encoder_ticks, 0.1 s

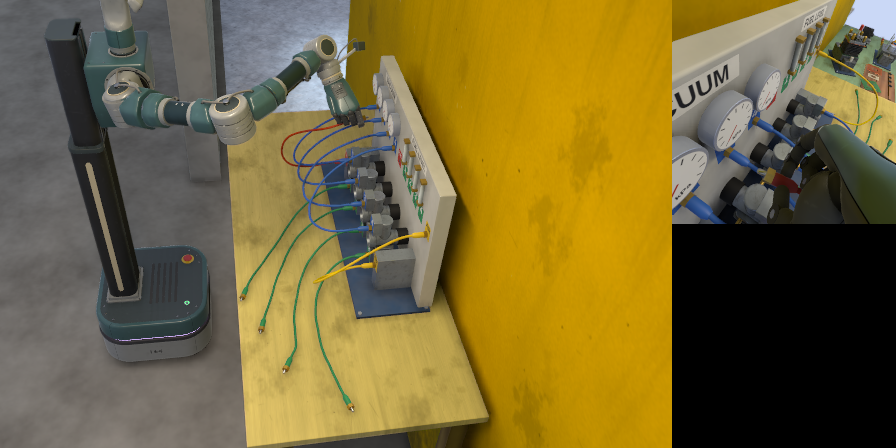R joints 103 37 -88 80 -120 102 -55, 679 -227 272, 36 13 -92, 16 -98 -8, 1, tips 19 35 106, 20 57 108, 7 45 62, -10 43 55, -22 42 51. Torso joints 624. Base. Camera 345 -1707 1295, 14 72 -68, 99 -15 5
3224,2468,1043,2959,679,3213,1422,1,19,35,106,20,57,108,7,45,62,-10,43,55,-22,42,51,624,0,0,2048

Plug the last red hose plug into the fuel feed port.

3223,2519,1040,2932,671,3188,1385,0,20,43,102,21,49,103,7,45,63,-10,43,55,-21,42,51,624,0,0,2048
